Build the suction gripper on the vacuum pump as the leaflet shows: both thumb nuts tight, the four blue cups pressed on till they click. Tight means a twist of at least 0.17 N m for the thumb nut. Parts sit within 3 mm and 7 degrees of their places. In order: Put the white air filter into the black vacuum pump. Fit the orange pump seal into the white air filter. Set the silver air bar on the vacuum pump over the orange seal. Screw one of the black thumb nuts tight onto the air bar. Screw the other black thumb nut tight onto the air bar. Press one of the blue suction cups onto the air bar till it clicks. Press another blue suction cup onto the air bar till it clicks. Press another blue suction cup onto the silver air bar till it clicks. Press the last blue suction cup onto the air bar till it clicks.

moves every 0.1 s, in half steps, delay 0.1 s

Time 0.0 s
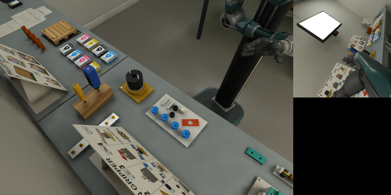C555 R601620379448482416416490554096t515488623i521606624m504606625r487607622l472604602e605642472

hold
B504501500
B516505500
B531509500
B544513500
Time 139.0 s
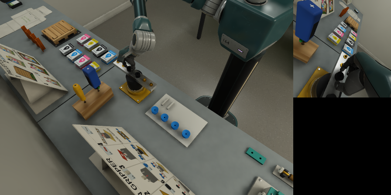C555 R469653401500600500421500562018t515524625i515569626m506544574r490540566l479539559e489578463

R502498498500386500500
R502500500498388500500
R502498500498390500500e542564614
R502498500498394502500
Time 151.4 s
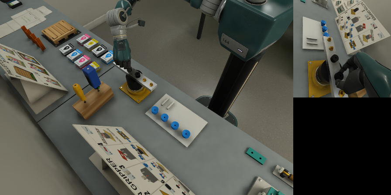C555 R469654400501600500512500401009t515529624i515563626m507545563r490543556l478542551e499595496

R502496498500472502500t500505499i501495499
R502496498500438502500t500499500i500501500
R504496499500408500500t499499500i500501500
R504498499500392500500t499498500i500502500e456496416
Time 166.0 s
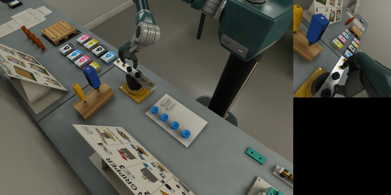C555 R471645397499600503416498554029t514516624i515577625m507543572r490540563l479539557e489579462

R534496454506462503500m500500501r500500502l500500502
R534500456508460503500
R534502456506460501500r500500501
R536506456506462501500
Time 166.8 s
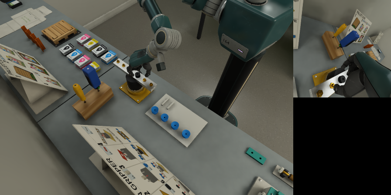C555 R483645380494599511400493503029t515516624i515577625m506544574r490540566l479539560e488576450

R534510458506462501500e504492472
R534512458506462501500e501498474
R534512458506462503500e501500474
R533516460506462501500e499506476
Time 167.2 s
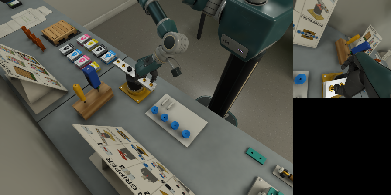C555 R489647371490599514403493476029t515516624i515577625m506544574r490540566l479539560e489575444

R533520462506462501500e499506478
R531526464506462501500e497512479
R529532465506460501500e496516481
R526536469504462501500e496516485
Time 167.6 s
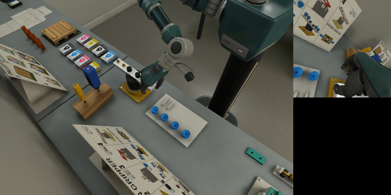C555 R495652364486598515413495451029t515516624i515577625m506544574r490540566l479539560e489576438

R524540473504462501500
R519544478506462501500
R514546484506462501500
R511548489506462501500
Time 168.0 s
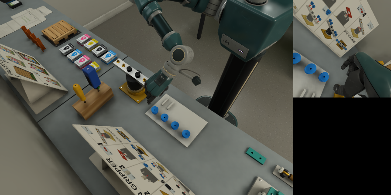C555 R499660358481597515429497429029t515516624i515577625m506544574r490540566l479539560e488580435

R511550493504464501500
R506542497504470501500
R504530499502478500500
R502514498502488502500
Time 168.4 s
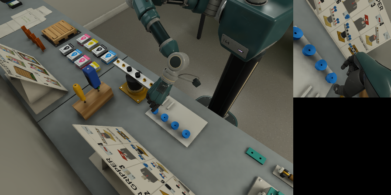C555 R500669356477596514449500414029t515516624i515577625m506544574r490540566l479539560e486585435

hold
hold
hold
hold
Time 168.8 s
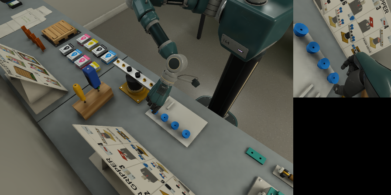C555 R500671356476596513453500412029t515516624i515577625m506544574r490540566l479539560e486586435

hold
R502498500
hold
R502498498
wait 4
Rt500497501i500504501m500500505
Rt500488502i503513502m499505523
Rt500479501i505519501m499528544
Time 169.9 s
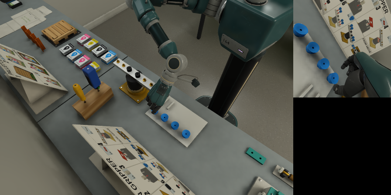C555 R500671356476596513453500412032t515514625i515580626m506543577r490540566l479539560e486586435

Rt501477498i504521498m500551543
Rt501484497i505515497m501551526
Ri504509498m501537507
hold
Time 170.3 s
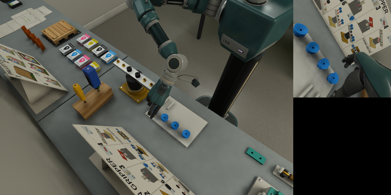C555 R500671356476596513453500412094t515490624i521604625m506595626r490540566l479539560e486586435

hold
R502502500t500502501i501498501m500498500
R502506500t500508501i500493501m500491500
R500510502t500511501i500488501m500489500
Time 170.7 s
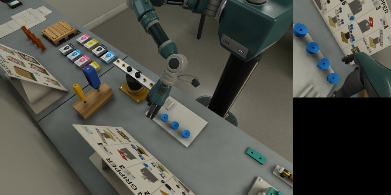C555 R500671356476596513453500412096t515489624i524604625m506604626r490540566l479539560e486586435

R500510502t500513501i500488500m500489500
R500510502i500490499m500489499
R502510500i500490500m500489500
R500510500t499503498i500488500m500488500
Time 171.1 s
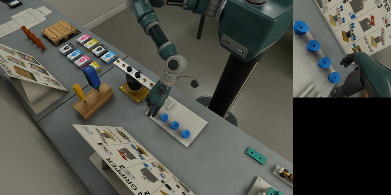C555 R500674356476596513453500412069t516504626i523588625m506589625r490540566l479539560e486587435

R500510500t499507499i500495500m500495500
R500512502t500509500i500496500m500495500
R502512502t500499500m500499500
R502510502t501506500i500493500m500494499r500500499l500500499
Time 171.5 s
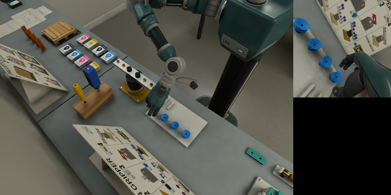C555 R499676357476596513453500412054t515511625i523580626m506580625r490540566l479539560e485589435

R500510500t500501500i500498500m500498500r500499500l501500500
R500510500t500504500r500499500
R500510500t500503500i500500499m500499500r500500501
R502510500t501514498i500494499m500494499r500501498l500500498
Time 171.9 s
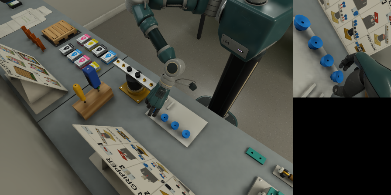C555 R499678357476596513453500412049t515513625i523577626m506577625r490540566l479539560e485590435

R502510500t500502500i500501500m501500500r500501500l499500500
R502510502t500499500
R500508502r500500501l500500501
Rm500502500
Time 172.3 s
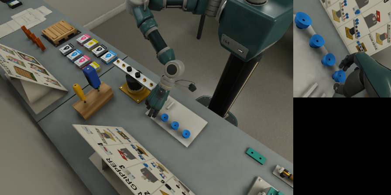C555 R499680357476596513453500412044t515517624i523577625m507576625r490541566l478539559e485592435

hold
hold
Rt500506500i500495500m500495500
hold
Ri500495500m500495500
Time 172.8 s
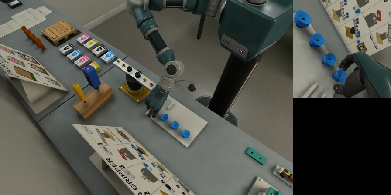C555 R499681357476596513453500412041t515519624i523575625m507575625r490540566l479539560e485592435

Rt500504500i500495500m500495500
Rt500504500i500495500m500495500
Rt500504500i500495500m500495500
Rt499504500i500495500m500495500
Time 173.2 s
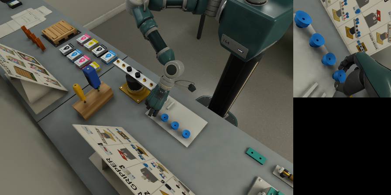C555 R498681357476596513453500412029t516524625i523569625m507569625r490540566l479539560e485592435

Rt499500500i500499500m499500500
Rt501512497i500495499m499496498r500500499l500500499
Rt502524493i499490497m499491496r500500497l500500497
Rt504531488i498485495m500486494l501500497
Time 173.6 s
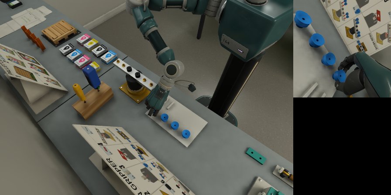C555 R498681357476596513453500412026t515526624i524567626m506567625r490540566l479539559e485592435

Rt503528489r500500497
Rt503528490i498484495m500485495r500500497l501501498
Ri498484495l500500498
Rr500500497l500500498
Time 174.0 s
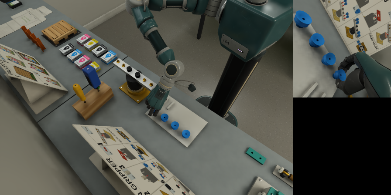C555 R498681357476596513453500412020t515530623i524566625m507565625r490540562l479540556e485592435

R502498498m499486494r500500497l500500498
R502488498
R504474499r500501497l500501498
R504448501
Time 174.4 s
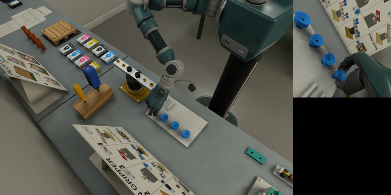C555 R498679357476596513453501412020t515529624i524565625m506565625r490540559l479540553e485592435

R502420500e509444521
R499398508r499501499l500501499e514430536
R499390522e515428556
R495392540e516436577
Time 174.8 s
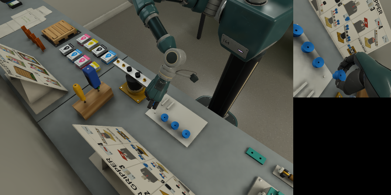C555 R498663358476596513453500412020t515529624i524565625m506565625r490542557l478541552e487582439

R491396557500502500500r500501499e520448593
R489412567e521464604
R489432573e521482604
R490466559e514498580
